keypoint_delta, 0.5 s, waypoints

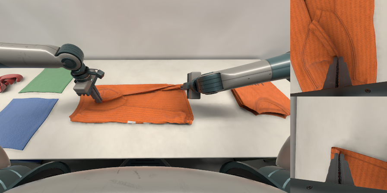R 241 455 425, 1 77 64, 0 64 -77, 3. L -260 444 319, 0 100 0, -1 0 -100, 4. Base. Head 0 52. Camera 1289, 0 79 61, 100 0 0

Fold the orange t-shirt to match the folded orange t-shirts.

R501498497500513485500505491 L500504495500500500500501491 B499500500
